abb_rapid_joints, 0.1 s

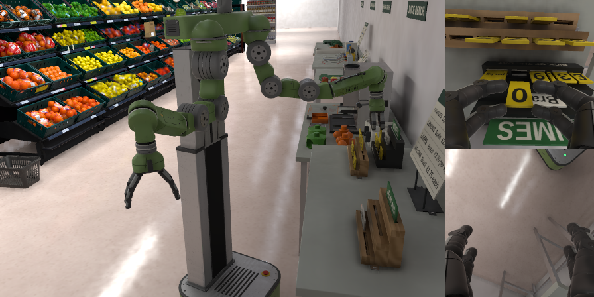R joints 81 0 81 32 121 147 -10, 159 -659 1066, 0 0 -100, 64 77 0, 126, tips 18 -74 147, 18 74 147, -18 74 147, -18 -74 147. L joints 27 19 51 37 46 -127 -54, 574 449 1021, 9 4 -100, -31 95 0, 30, tips 18 23 131, 18 -23 131, -18 -25 131, -18 24 131. Torso joints 810. Base. Camera 931 -1438 1601, -51 79 -34, 85 53 -4
T_ROB_R: MoveAbsJ [80.5,-0.2,80.6,31.9,120.7,147.1,-10.3], vmax, fine, tool0;
T_ROB_R: g_MoveTo 126.1;
T_ROB_R: Set_thumb [18.4,-73.8,146.7];
T_ROB_R: Set_index [18.4,73.7,146.7];
T_ROB_R: Set_middle [-18.4,73.7,146.7];
T_ROB_R: Set_ring [-18.4,-73.7,146.7];
T_ROB_L: MoveAbsJ [27.4,19.5,50.9,36.9,45.8,-127.1,-53.7], vmax, fine, tool0;
T_ROB_L: g_MoveTo 30.4;
T_ROB_L: Set_thumb [18.3,23.4,130.9];
T_ROB_L: Set_index [18.4,-23.0,130.5];
T_ROB_L: Set_middle [-18.4,-24.5,131.1];
T_ROB_L: Set_ring [-18.4,24.3,130.9];
Set_torso [810.5];
Set_base [0.0,0.0,0.0];

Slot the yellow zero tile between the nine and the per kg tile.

T_ROB_L: MoveAbsJ [27.3,19.4,50.4,37.1,45.4,-126.5,-54.1], vmax, fine, tool0;
T_ROB_L: g_MoveTo 30.0;
T_ROB_L: Set_index [18.4,-22.8,130.7];
T_ROB_L: Set_middle [-18.4,-15.5,127.1];
T_ROB_L: Set_ring [-18.4,16.3,127.9];
